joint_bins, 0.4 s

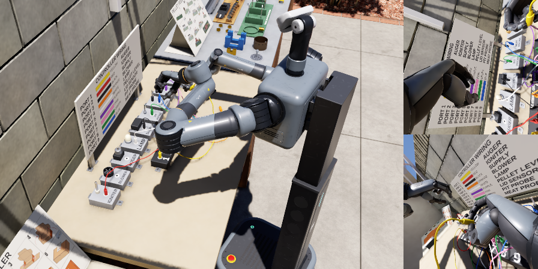R joints 19 34 -14 96 116 -64 6, 521 -55 205, -49 84 -21, 84 52 12, 0, tips 16 34 107, 25 55 109, 6 45 64, -14 43 57. L joints 61 65 -66 137 24 -90 53, 538 129 294, 35 43 -83, -90 40 -18, 25, tips 17 -27 123, 25 -68 124, 6 -68 124, -13 -40 66. Torso joints 741. Base. Camera -343 1288 1361, 38 -64 -66, -85 -53 3

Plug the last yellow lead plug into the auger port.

154 91 125 81 145 112 108 0 128 128 128 128 128 128 128 128 128 128 128 128 149 103 120 117 144 143 86 65 128 128 128 128 128 128 128 128 128 128 128 128 131 128 128 128
